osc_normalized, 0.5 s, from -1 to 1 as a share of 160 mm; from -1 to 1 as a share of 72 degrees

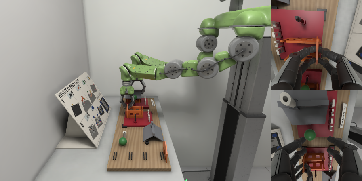R 557 -234 156, 0 0 -100, -100 3 0, 59, tips 18 -38 147, 18 37 147, -18 38 147, -18 -38 147. L 630 -76 105, 0 1 -100, 100 -2 0, 1, tips 18 9 145, 18 -8 146, -18 -8 146, -18 8 146. Base. Camera 596 977 582, -2 -94 -33, -100 2 -1

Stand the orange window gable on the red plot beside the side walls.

[0.000, 0.000, 0.000, 0.000, 0.000, 0.000, 0.06, 0.000, 0.000, 0.000, 0.000, 0.000, 0.000, 0.000, 0.000, 0.000, 0.000, 0.000, 0.000, -0.006, 0.005, -0.070, 0.000, 0.000, 0.000, 1.00, 0.000, 0.000, 0.000, 0.000, 0.000, 0.000, 0.000, 0.000, 0.000, 0.000, 0.000, 0.000, 0.000, 0.000, 0.000]
